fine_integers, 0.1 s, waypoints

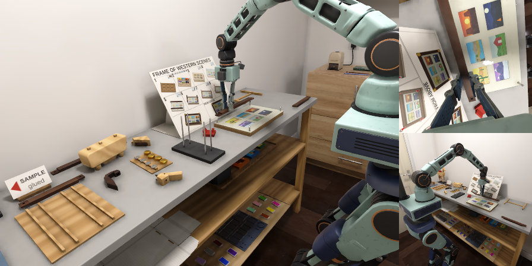R 634 -124 76, 0 0 -100, -100 -1 0, 21. Base. Camera -67 819 477, 63 -66 -41, -74 -66 -6
63437,-12394,7623,22332,-22082,-38,2096,0,0,0

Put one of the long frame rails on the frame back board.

63597,-12050,7608,22283,-22206,96,0,-22,-29,-1
